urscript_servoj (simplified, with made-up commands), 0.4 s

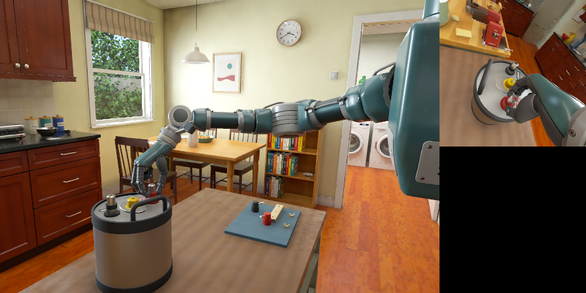R joints 71 29 -71 66 95 -61 -28, 649 -40 1039, -12 7 -99, 51 86 0, 19, tips 14 30 124, 24 64 125, 6 63 125, -10 40 60, -21 40 55. Torso joints 827. Base. Camera 147 521 1310, 46 -87 -19, -88 -47 2
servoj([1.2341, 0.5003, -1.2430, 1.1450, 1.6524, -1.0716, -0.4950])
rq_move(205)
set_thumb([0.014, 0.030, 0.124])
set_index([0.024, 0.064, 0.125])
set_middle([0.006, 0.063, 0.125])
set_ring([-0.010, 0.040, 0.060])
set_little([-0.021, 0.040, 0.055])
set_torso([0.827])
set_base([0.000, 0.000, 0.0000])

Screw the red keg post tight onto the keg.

servoj([1.1293, 0.5777, -1.1813, 1.4889, 0.9993, -1.0311, 0.5467])
rq_move(246)
set_thumb([0.016, 0.043, 0.121])
set_index([0.022, 0.058, 0.124])
set_middle([0.006, 0.056, 0.123])
set_ring([-0.010, 0.041, 0.056])
set_little([-0.021, 0.041, 0.052])
set_base([0.000, 0.000, -0.0001])
